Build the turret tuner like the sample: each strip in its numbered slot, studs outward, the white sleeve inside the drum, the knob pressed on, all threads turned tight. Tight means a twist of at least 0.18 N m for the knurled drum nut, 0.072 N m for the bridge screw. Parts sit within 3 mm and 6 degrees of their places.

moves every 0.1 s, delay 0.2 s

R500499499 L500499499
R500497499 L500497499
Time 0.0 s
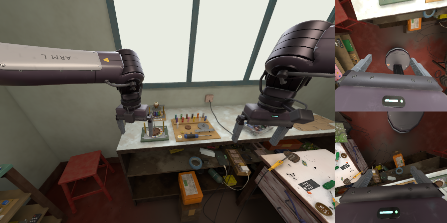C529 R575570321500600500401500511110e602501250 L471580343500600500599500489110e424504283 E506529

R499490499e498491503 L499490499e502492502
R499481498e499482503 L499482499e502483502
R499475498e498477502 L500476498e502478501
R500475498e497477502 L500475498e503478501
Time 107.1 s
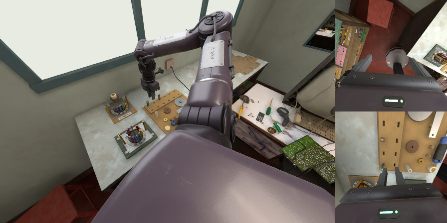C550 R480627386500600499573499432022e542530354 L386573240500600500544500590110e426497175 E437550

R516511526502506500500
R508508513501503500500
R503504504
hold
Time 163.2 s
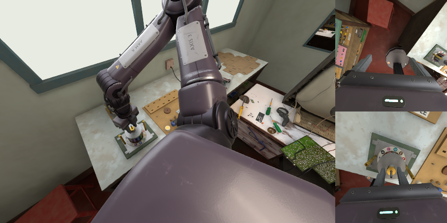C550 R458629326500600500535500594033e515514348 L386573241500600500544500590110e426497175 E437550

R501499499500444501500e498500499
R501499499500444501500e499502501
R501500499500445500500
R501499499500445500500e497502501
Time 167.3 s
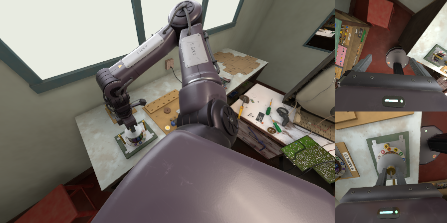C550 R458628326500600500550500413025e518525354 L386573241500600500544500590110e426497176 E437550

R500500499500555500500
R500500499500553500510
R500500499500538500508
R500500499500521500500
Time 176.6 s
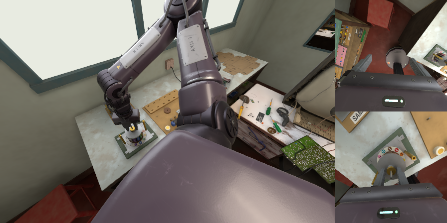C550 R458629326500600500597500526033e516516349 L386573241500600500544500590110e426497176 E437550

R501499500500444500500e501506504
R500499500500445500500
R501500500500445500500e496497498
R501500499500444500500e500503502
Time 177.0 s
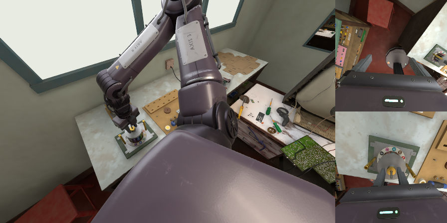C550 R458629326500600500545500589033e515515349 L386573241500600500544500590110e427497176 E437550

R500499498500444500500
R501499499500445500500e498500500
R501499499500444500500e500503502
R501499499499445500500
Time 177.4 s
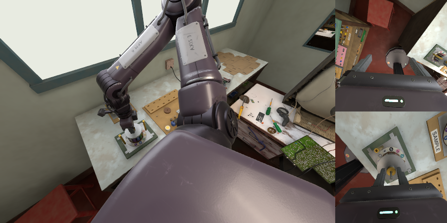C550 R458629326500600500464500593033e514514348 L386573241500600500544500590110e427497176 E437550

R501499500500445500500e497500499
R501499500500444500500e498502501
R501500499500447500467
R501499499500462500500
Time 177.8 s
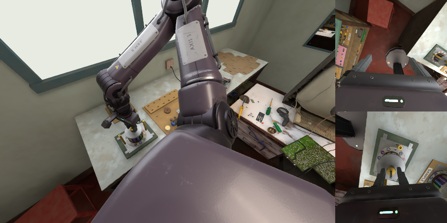C550 R458629326500600500406500535033e515514348 L386573241500600500544500590110e427497176 E437550

R500499499500479500500
R500499499500491500500
hold
hold
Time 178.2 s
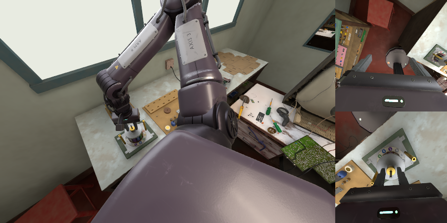C550 R458629326500600500402500478033e514513347 L386573241500600500544500590110e427497176 E437550

hold
hold
hold
R500499499500523501500
R500499499500547501500e503511507
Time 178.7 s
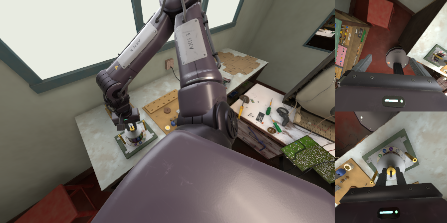C550 R458629326501600500403501476025e514513347 L386573241500600500544500590110e426497176 E437550

R500499499500555500500
R500499499500555500500
R500499499500555500500
R500500499500556500500e502511506
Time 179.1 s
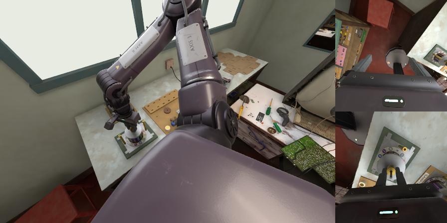C550 R458629326500600500408501540025e515516349 L386573241500600500544500590110e426497176 E437550

R500500499500556500500
R500500499500556500500
R500500499500555500500e501510505
R500500499500555500500
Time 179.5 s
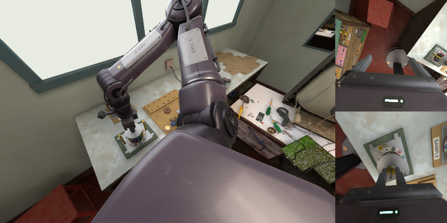C550 R458629326500600500469500595025e517520351 L386573241500600500544500590110e426497176 E437550

R500500499500556500500
R500500499500556500500
R500500499500556500500e499509503
R500500499500556500500
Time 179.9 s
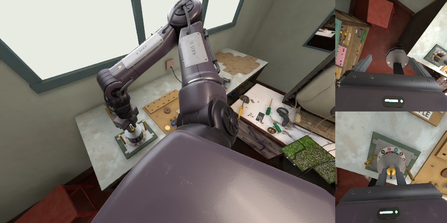C550 R458629326500600500550500587025e518523353 L386573241500600500544500590110e426497176 E437550

R500500499500555500500e496499499
R500500499500555500500
R500500499500556500500
R500500499500556499500e495498499
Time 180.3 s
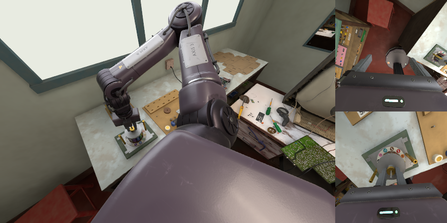C550 R458629326500600500598500521025e518525354 L386573241500600500544500590110e426497176 E437550

R500500499500555499500
R500500499500555500500
R500500499500556500500
R500500499500556500500e497497499
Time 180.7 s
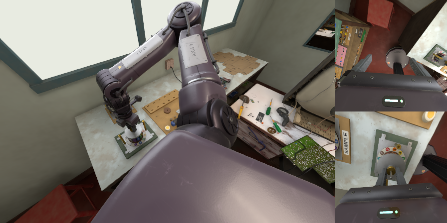C550 R458629326500600500581500441025e518525354 L386573241500600500544500590110e426497176 E437550

R501500499500555500500
R501500499500555500500
R501500499500556500500
R501500499500553500510
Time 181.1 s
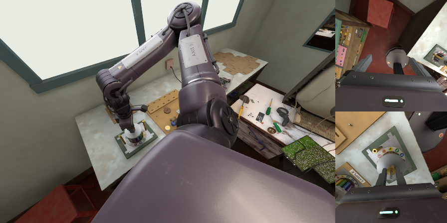C550 R458629326500600500510500400025e518525354 L386573241500600500544500590110e426497176 E437550

R501500499500538500508
R500500499500522500500
R500500499500509500500
hold
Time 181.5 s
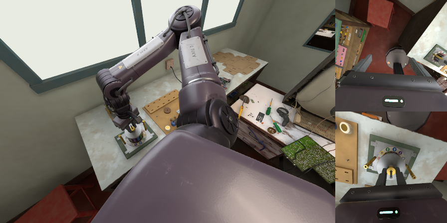C550 R458629326500600500447500415025e519527355 L386573241500600500544500590110e426497176 E437550

R501499499500500500500
hold
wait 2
R501499499500477500500
R500500499500453500500
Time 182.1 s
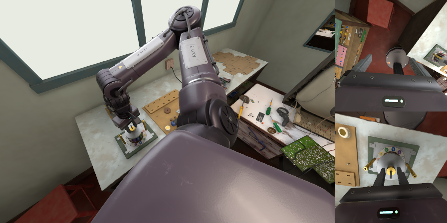C550 R458629326500600500443500418033e519527355 L386573241500600500544500590110e427497176 E437550

R500500499500445500500
R500499499500445500500e497494498
R501499499500445501500
R501499499500444501500
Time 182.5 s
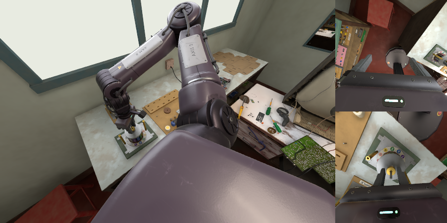C550 R458629326500600500494500400033e518525354 L386573241500600500544500590110e427497176 E437550

R501499499500444500500
R501499499501445500500
R501499499501445500500e495494497
R501499499500444500500
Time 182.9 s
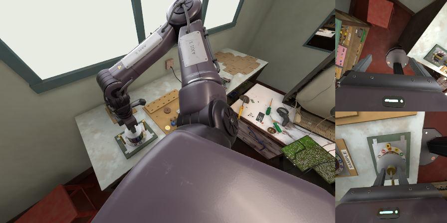C550 R458629326500600500571500429033e517522352 L386573241500600500544500590110e426497176 E437550

R501499499500444500500
R501499499500445500500
R500499499500445500500
R500500499500445500500
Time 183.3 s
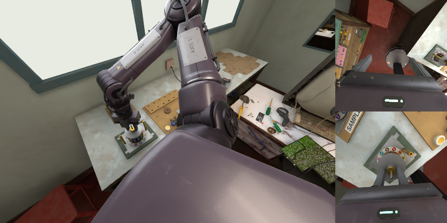C550 R458629326500600500600500495033e516519351 L386573241500600500544500590110e427497176 E437550

R501499499500445501500
R501499499500444501500e500502501
R501499499500444500500
R501500500500445500500e496498498
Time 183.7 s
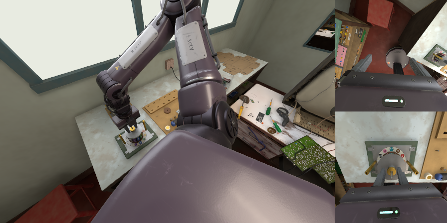C550 R458629326500600500563500578033e514514348 L386573241500600500544500590110e427497176 E437550

R501499500500445500500e499503501
R500499499500444500500
R501499499500444500500e497501500
R501499499500445500500e499504502
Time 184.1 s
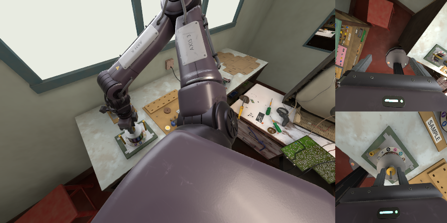C550 R458629326500600500484500599033e515515348 L386573241500600500544500590110e426497176 E437550

R501499499500445500500
R501500499500444500500e497500499
R500499499500444500500e499502502
R500499499500447500467
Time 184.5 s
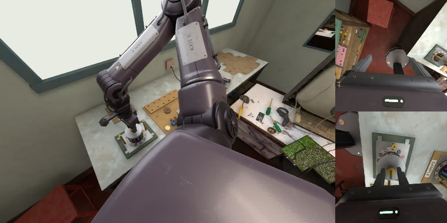C550 R458629326500600500416500554033e514514348 L386573241500600500544500590110e427497176 E437550

R501499500500462500500
R501499499500479500500
R501499499500491500500
hold
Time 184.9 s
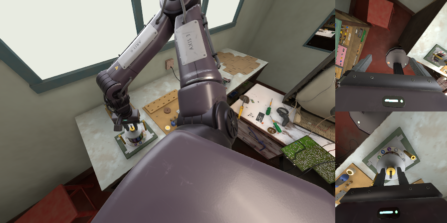C550 R458629326500600500401500483027e514513347 L386573241500600500544500590110e427497176 E437550

hold
hold
hold
R500499499500521500500
R500499499500542500500
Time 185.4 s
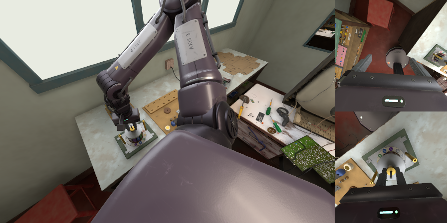C550 R458629326501600500403501476025e514513347 L386573241500600500544500590110e426497176 E437550

R500499499500550500500e503511507
R500499499500550500500
R500499499500550500500
R500499499500550500500
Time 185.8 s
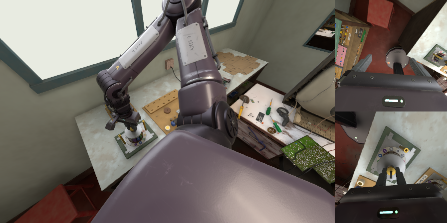C550 R458629326500600500406500534025e515516349 L386573241500600500544500590110e426497176 E437550

R500499499500550500500
R500499499500551500500e501510505
R500499499500550500500
R500499499500550500500
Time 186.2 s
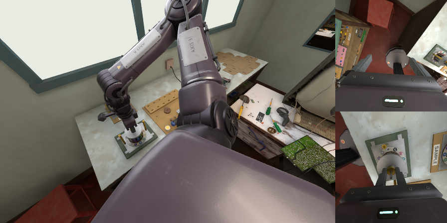C550 R458629326500600500455500589025e516519351 L386573241500600500544500590110e426497176 E437550

R500499499500550500500
R500499499500550500500e499508503
R500499499500550500500
R500499499500551500500
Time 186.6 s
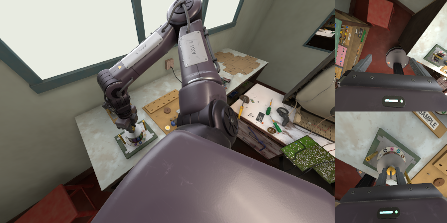C550 R458629326500600500529500596025e518522353 L386573241500600500544500590110e426497176 E437550

R500499499500551500500e499507503
R500499499500550500500e498503501
R500499499500550500500e496497498
R500499499500550500500
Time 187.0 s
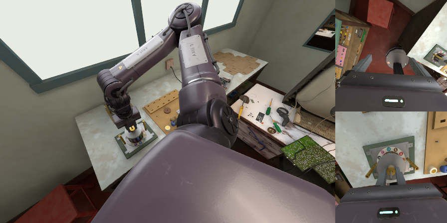C550 R458630326500600500587500549025e518526354 L386573241500600500544500590110e426497176 E437550

R500499499500550500500
R501499499500498500500
hold
hold
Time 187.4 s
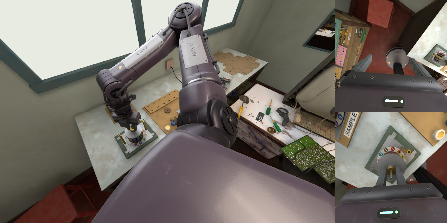C550 R458629326500600500599500485024e518526354 L386573241500600500544500590110e426497176 E437550

hold
hold
R501499499500517500500
R500498499500535500500e500507503
R500498500500541500500e498504501
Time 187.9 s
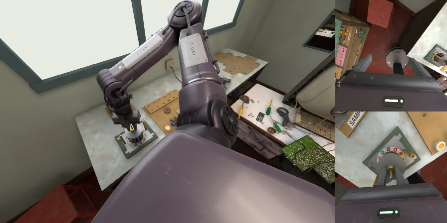C550 R459629326500600500600500506024e518524354 L386573241500600500544500590110e427497176 E437550

R500498500500539500500e497495498
R501498499500525500500
hold
hold
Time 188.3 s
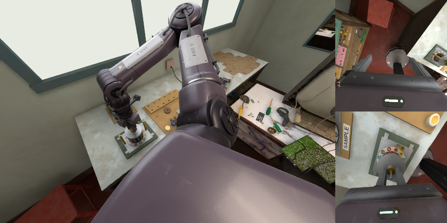C550 R458629326500600500589500454023e518525354 L386573241500600500544500590110e426497175 E437550

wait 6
R501498499500502500510
hold
hold
hold
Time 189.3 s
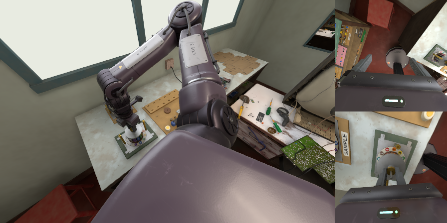C550 R459629326500600500585500447023e519525354 L386573240500600500544500590110e427497175 E437550

hold
hold
hold
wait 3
R501496499
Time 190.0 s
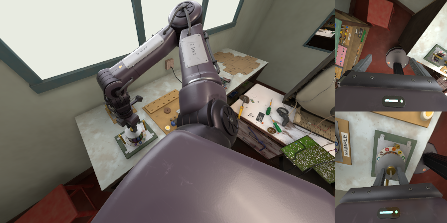C550 R459629326500600500584500446033e519525354 L386573241500600500544500590110e427497176 E437550

R501490499
R502480500
R504469501
R511468506
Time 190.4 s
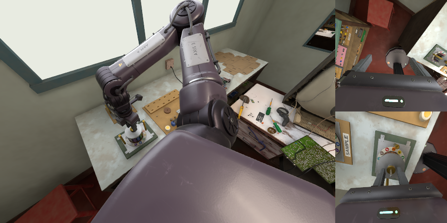C550 R459626326500600500584500446033e520524354 L386573241500600500544500590110e427497176 E437550

R521477514501502500500e529497498
R532491523501503500509e538501497
R540505529500504500500e545508497
R540512528500504500500e544522499
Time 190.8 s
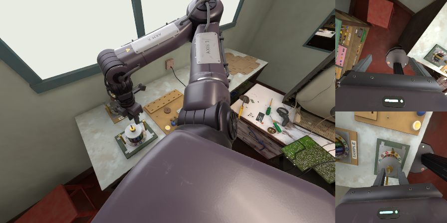C550 R465615331500600501583501444033e530522353 L386573241500600500544500590110e427497176 E437550

R531511521500503500500e533528500
R523509516500503499500e524529501
R520507514e519518498
R520507512501502499500e516499493
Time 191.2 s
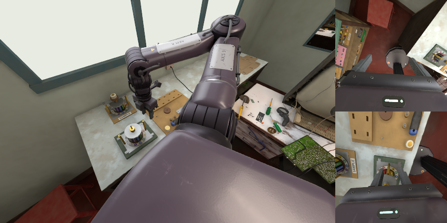C550 R479619342499600499580500440042e549531352 L386573241500600500544500590110e426497175 E437550

R525508516501503500500e515471484
R535512522501504500500e516457477
R542514528501505500500e515464476
R546517531500505500500e512475480
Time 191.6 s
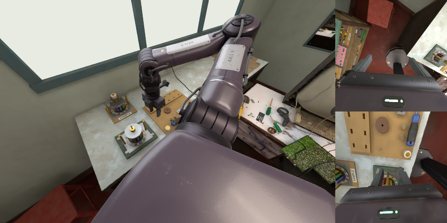C550 R487623348500600500578500438042e558531349 L386573240500600500544500590110e426497175 E437550

R548518534500506500500
R549519535500506500500
R549519534500506500500
R548518533500506500500
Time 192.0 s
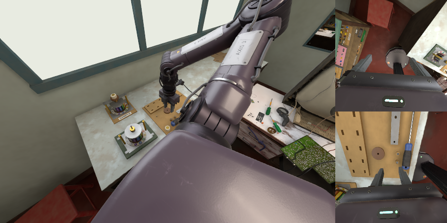C550 R506630362500600500573500432042e563518339 L386573241500600500544500590110e426497176 E437550

R546518532501506500500
R539518526501504499500
R529517519501503499500
R516513510
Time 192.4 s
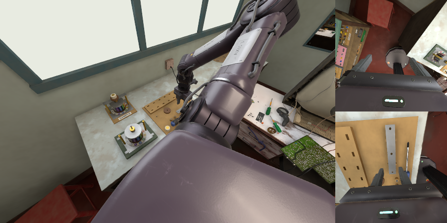C550 R529640379500600500566500425042e565517338 L386573241500600500544500590110e426497176 E437550

R507509503500501500500
R502504500
hold
hold
